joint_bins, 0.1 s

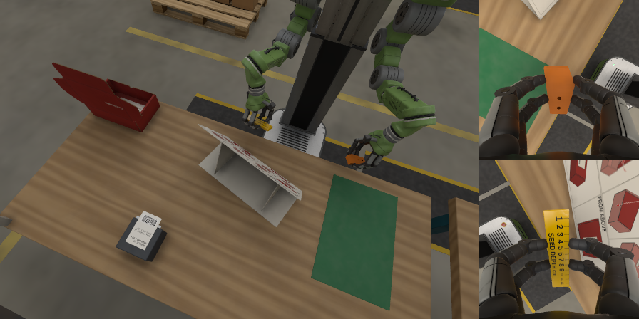R joints 11 -30 96 49 65 -131 70, 508 -203 936, 22 26 -94, 88 -46 8, 26, tips 19 -22 130, 18 20 130, -18 21 130, -18 -21 130. L joints 11 -25 88 55 70 -137 74, 512 206 936, 22 -27 -94, -89 -45 -8, 39, tips 18 28 147, 18 -27 146, -18 -24 146, -18 27 145. Torso joints 669. Base. Camera 1071 -107 1716, -43 -13 -89, -36 93 4

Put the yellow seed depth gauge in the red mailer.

128 128 128 128 128 128 128 23 128 128 128 128 128 128 128 128 128 128 128 128 128 128 128 128 128 128 128 49 128 128 128 128 128 128 128 128 128 128 128 128 128 127 105 128
